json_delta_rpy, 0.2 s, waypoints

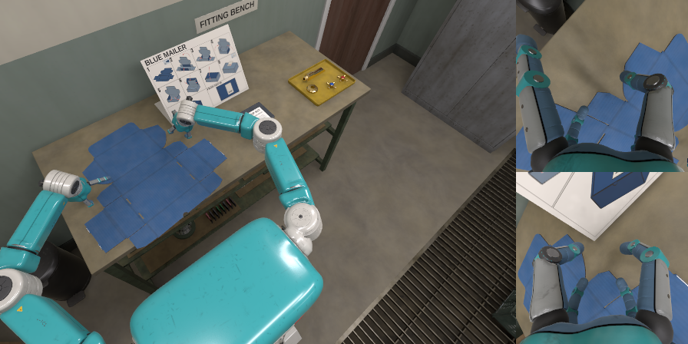R 710 -233 911, 54 1 -84, -84 -1 -54, 69, tips 0 -42 123, 41 0 123, 0 41 123, -41 0 123. L 656 198 907, 42 0 -91, 91 1 42, 67, tips 0 41 122, 95 0 110, 0 -40 122, -95 0 110. Base. Camera -71 19 1820, 39 -35 -85, -62 -78 3

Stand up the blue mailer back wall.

{"right": {"position": {"x": -0.1, "y": -0.1, "z": 0.2}, "thumb": {"thumb_x": 0.0, "thumb_y": -0.3, "thumb_z": 0.0}, "index": {"index_x": 0.6, "index_y": 0.0, "index_z": 0.0}, "middle": {"middle_x": 0.0, "middle_y": 0.6, "middle_z": 0.0}, "ring": {"ring_x": -0.7, "ring_y": 0.0, "ring_z": 0.0}}, "left": {"position": {"x": 0.6, "y": -0.8, "z": -4.9}, "rotation": {"roll": -0.1, "pitch": 0.2, "yaw": 0.0}, "grip": 0.55, "thumb": {"thumb_x": 0.0, "thumb_y": 0.3, "thumb_z": 0.0}, "index": {"index_x": 1.1, "index_y": 0.0, "index_z": -1.1}, "middle": {"middle_x": 0.0, "middle_y": -1.6, "middle_z": 0.0}, "ring": {"ring_x": -1.1, "ring_y": 0.0, "ring_z": -1.1}}}
